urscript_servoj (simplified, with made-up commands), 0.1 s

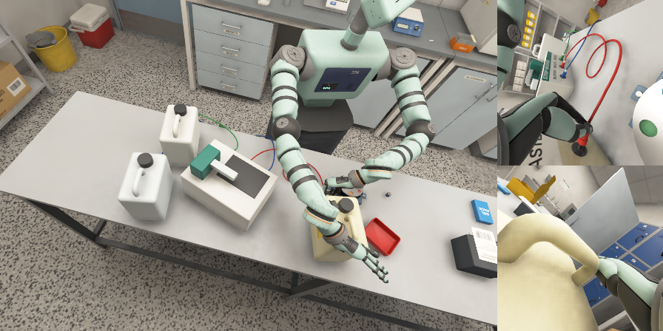R joints 84 32 -42 30 113 -57 -31, 758 -155 141, 29 23 -93, 67 64 37, 25, tips 45 88 62, 22 121 81, 4 129 86. L joints 81 19 -61 71 107 -66 -42, 525 -127 56, 35 -15 -93, 38 92 -1, 0, tips 17 -34 104, 14 -47 106, 5 -37 54. Torso joints 251. Base. Camera 848 -544 853, -51 16 -85, 13 99 11
right: servoj([1.4633, 0.5549, -0.7299, 0.5197, 1.9809, -0.9874, -0.5429])
right: rq_move(177)
right: set_thumb([0.045, 0.088, 0.062])
right: set_index([0.022, 0.121, 0.081])
right: set_middle([0.004, 0.129, 0.086])
left: servoj([1.4101, 0.3313, -1.0584, 1.2455, 1.8742, -1.1468, -0.7333])
left: rq_move(255)
left: set_thumb([0.017, -0.034, 0.104])
left: set_index([0.014, -0.047, 0.106])
left: set_middle([0.005, -0.037, 0.054])
set_torso([0.251])
set_base([0.000, 0.000, 0.0000])

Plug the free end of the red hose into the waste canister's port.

right: servoj([1.4483, 0.5610, -0.7328, 0.5441, 1.9734, -0.9733, -0.5397])
right: rq_move(174)
right: set_thumb([0.046, 0.087, 0.062])
right: set_index([0.022, 0.122, 0.080])
right: set_middle([0.004, 0.128, 0.085])
left: servoj([1.4166, 0.2883, -1.0177, 1.1191, 1.9741, -1.2207, -0.8904])
left: set_thumb([0.018, -0.069, 0.082])
left: set_index([0.022, -0.009, 0.080])
left: set_middle([0.005, -0.037, 0.053])
set_base([0.000, 0.000, -0.0001])
